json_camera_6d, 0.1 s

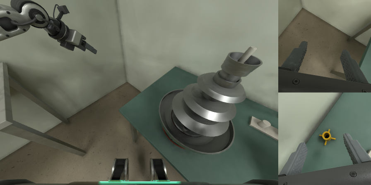R 776 89 452, 61 51 60, 2 75 -66, 69. L -255 -217 469, 27 6 96, 91 32 -27, 64. Base. Head 0 49. Camera 490, 0 -66 -75
{"right": {"position": [0.776, 0.089, 0.452], "rotation": [0.790, -0.417, -0.450, 0.020, 0.751, -0.660], "gripper": 0.069}, "left": {"position": [-0.255, -0.217, 0.469], "rotation": [0.323, -0.946, -0.027, 0.907, 0.318, -0.275], "gripper": 0.064}, "base": [0.000, 0.000, 0.000], "head": [0.001, 0.848]}

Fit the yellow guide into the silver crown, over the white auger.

{"right": {"position": [0.785, 0.099, 0.463], "rotation": [0.788, -0.414, -0.456, 0.013, 0.751, -0.660], "gripper": 0.069}, "left": {"position": [-0.255, -0.217, 0.469], "rotation": [0.323, -0.946, -0.027, 0.907, 0.318, -0.275], "gripper": 0.064}, "base": [0.000, 0.000, 0.000], "head": [0.002, 0.848]}
